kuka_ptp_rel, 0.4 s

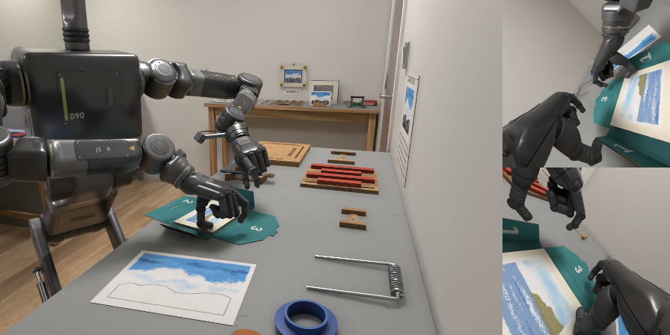R joints 76 12 -92 93 29 -50 54, 503 136 819, 23 13 -96, 68 69 25, 37, tips 15 12 112, 15 83 114, 6 44 75, -10 40 66, -21 39 59. L joints 43 82 -61 134 13 -40 57, 435 275 864, 41 4 -91, -84 40 -36, 40, tips 23 -10 116, 15 -85 119, 6 -44 75, -10 -41 66, -21 -39 60. Torso joints 243. Base. Camera 1109 -300 1177, -73 62 -29, 64 77 0

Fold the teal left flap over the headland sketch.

R: PTP_REL {A1 0.00, A2 0.08, A3 0.01, A4 0.06, A5 -0.01, A6 0.03, A7 0.01}
R: GRIP(42.3)
R: SET_thumb({thumb_x -0.3, thumb_y -0.4, thumb_z -1.1})
L: PTP_REL {A1 -11.31, A2 3.39, A3 -2.40, A4 -2.88, A5 -44.49, A6 4.03, A7 37.75}
L: GRIP(48.6)
L: SET_thumb({thumb_x -6.3, thumb_y 4.3, thumb_z 5.4})
L: SET_index({index_x -0.1, index_y -4.3, index_z 4.6})
